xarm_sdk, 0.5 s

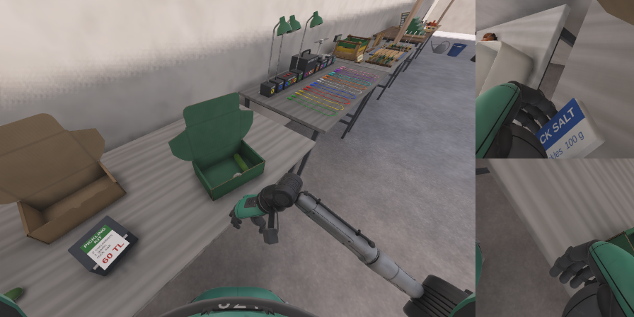R 313 -36 853, -10 -14 -98, 32 93 -17, 58, tips 15 10 124, 21 83 125, 4 83 125, -12 84 122, -27 86 109. L 224 758 866, -21 -4 -98, 21 -98 0, 51, tips 15 -12 125, 20 -78 125, 4 -78 125, -13 -78 121, -27 -75 110. Base. Head 0 43. Camera 106 1 1376, 69 0 -72, 0 -100 0
right.set_servo_cartesian([312.6, -36.1, 853.2, -170.2, -2.8, 160.6])
right.set_gripper_position(514)
right.move_thumb(15.1, 10.0, 124.4)
right.move_index(21.3, 82.8, 125.4)
right.move_middle(3.9, 83.3, 125.2)
right.move_ring(-12.1, 83.6, 121.5)
right.move_little(-27.4, 86.3, 109.5)
left.set_servo_cartesian([223.9, 758.3, 866.1, -179.8, 12.3, 12.0])
left.set_gripper_position(452)
left.move_thumb(15.4, -12.1, 124.5)
left.move_index(20.4, -78.2, 125.0)
left.move_middle(3.7, -78.0, 125.0)
left.move_ring(-12.6, -77.9, 121.2)
left.move_little(-27.2, -75.1, 109.5)
base.move(0.0, 0.0, 0.0)
head.move(0.0, 43.0)

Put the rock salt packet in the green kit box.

right.set_servo_cartesian([312.7, -36.5, 853.2, -170.2, -2.9, 160.6])
right.move_thumb(15.1, 10.1, 124.4)
right.move_index(21.3, 83.0, 125.4)
right.move_middle(3.9, 83.5, 125.2)
right.move_ring(-12.0, 83.1, 121.4)
left.set_servo_cartesian([268.9, 663.1, 896.9, -178.9, 13.1, -8.5])
left.set_gripper_position(319)
left.move_thumb(14.8, -26.0, 123.3)
left.move_index(20.4, -71.1, 124.3)
left.move_middle(3.9, -73.7, 124.2)
left.move_ring(-12.5, -76.4, 120.9)
left.move_little(-27.2, -74.9, 109.5)
